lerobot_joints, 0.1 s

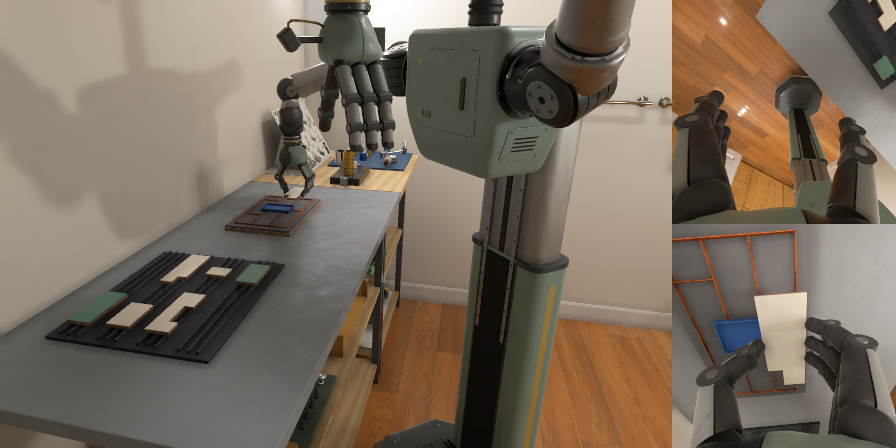R joints 73 112 -94 104 -70 3 -59, 221 -636 87, -3 3 -100, -78 62 4, 45, tips 0 -31 145, 23 32 147, 0 32 147, -23 31 147. L joints 155 33 -129 114 -72 48 -110, 442 200 423, 0 0 -100, 0 -100 0, 126, tips 0 76 145, 23 -74 147, 0 -74 147, -23 -74 147. Torso joints 819. Base. Camera 742 821 537, -39 -85 -35, -91 41 0
{"right_j1.pos": 72.8, "right_j2.pos": 111.7, "right_j3.pos": -94.5, "right_j4.pos": 103.7, "right_j5.pos": -70.4, "right_j6.pos": 2.8, "right_j7.pos": -59.5, "right_grip.pos": 36, "right_thumb_x.pos": 0.0, "right_thumb_y.pos": -31.3, "right_thumb_z.pos": 144.7, "right_index_x.pos": 23.0, "right_index_y.pos": 31.7, "right_index_z.pos": 146.9, "right_middle_x.pos": 0.0, "right_middle_y.pos": 31.5, "right_middle_z.pos": 146.8, "right_ring_x.pos": -23.0, "right_ring_y.pos": 31.5, "right_ring_z.pos": 146.6, "left_j1.pos": 155.5, "left_j2.pos": 32.9, "left_j3.pos": -129.2, "left_j4.pos": 114.4, "left_j5.pos": -71.9, "left_j6.pos": 48.3, "left_j7.pos": -109.7, "left_grip.pos": 100, "left_thumb_x.pos": 0.0, "left_thumb_y.pos": 75.7, "left_thumb_z.pos": 144.9, "left_index_x.pos": 23.0, "left_index_y.pos": -74.0, "left_index_z.pos": 146.6, "left_middle_x.pos": 0.0, "left_middle_y.pos": -74.0, "left_middle_z.pos": 146.6, "left_ring_x.pos": -23.0, "left_ring_y.pos": -74.0, "left_ring_z.pos": 146.6, "t1.pos": 818.8, "forward.pos": 0.0, "left.pos": 0.0, "turn_left.pos": 0.0}

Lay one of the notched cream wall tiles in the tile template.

{"right_j1.pos": 71.0, "right_j2.pos": 112.5, "right_j3.pos": -96.9, "right_j4.pos": 97.2, "right_j5.pos": -66.7, "right_j6.pos": 5.1, "right_j7.pos": -66.3, "right_grip.pos": 24, "right_thumb_x.pos": 0.0, "right_thumb_y.pos": -17.5, "right_thumb_z.pos": 141.5, "right_index_x.pos": 23.0, "right_index_y.pos": 24.1, "right_index_z.pos": 145.8, "right_middle_x.pos": 0.0, "right_middle_y.pos": 24.4, "right_middle_z.pos": 145.6, "right_ring_x.pos": -23.0, "right_ring_y.pos": 24.3, "right_ring_z.pos": 145.5, "left_j1.pos": 155.4, "left_j2.pos": 32.8, "left_j3.pos": -129.3, "left_j4.pos": 114.3, "left_j5.pos": -71.9, "left_j6.pos": 48.2, "left_j7.pos": -109.7, "left_grip.pos": 100, "left_thumb_x.pos": 0.0, "left_thumb_y.pos": 75.7, "left_thumb_z.pos": 144.9, "left_index_x.pos": 23.0, "left_index_y.pos": -74.0, "left_index_z.pos": 146.6, "left_middle_x.pos": 0.0, "left_middle_y.pos": -74.0, "left_middle_z.pos": 146.6, "left_ring_x.pos": -23.0, "left_ring_y.pos": -74.0, "left_ring_z.pos": 146.6, "t1.pos": 818.8, "forward.pos": 0.1, "left.pos": 0.0, "turn_left.pos": 0.0}
